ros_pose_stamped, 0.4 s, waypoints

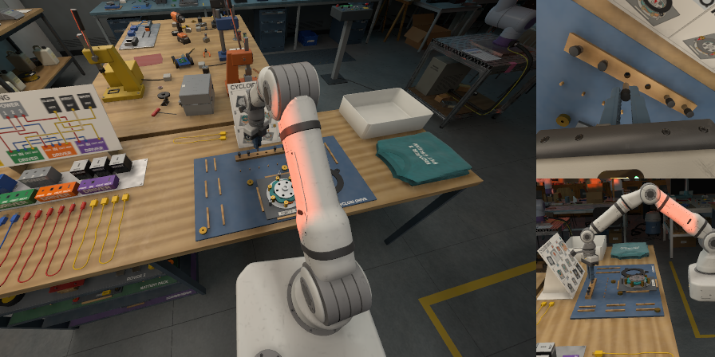R 683 114 90, 0 1 -100, 68 -74 0, 12. Base. Head -6 52. Camera -1 142 708, 61 -7 -79, -11 -99 0
pose: {position: {x: 0.6830, y: 0.1141, z: 0.0896}, orientation: {x: -0.932, y: -0.363, z: -0.003, w: 0.002}}
gripper: {position: 0.0123}
base: {forward: 0.0000, left: 0.0000, turn_left: 0.000}
head: {pan: -0.112, tilt: 0.906}

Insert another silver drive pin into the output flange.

pose: {position: {x: 0.5345, y: 0.0627, z: 0.1042}, orientation: {x: -0.935, y: -0.355, z: 0.000, w: 0.000}}
gripper: {position: 0.0000}
base: {forward: -0.0001, left: 0.0000, turn_left: 0.000}
